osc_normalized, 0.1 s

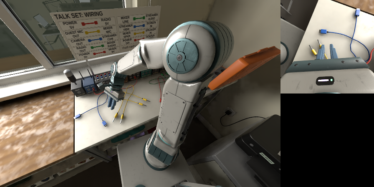R 344 192 79, -26 42 -87, 84 54 1, 17. Base. Camera -3 125 547, 62 -21 -75, -32 -95 0

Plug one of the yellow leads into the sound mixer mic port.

[-0.032, -0.024, -0.008, 0.002, -0.001, 0.143, 0.69, 0.000, 0.000, 0.000]
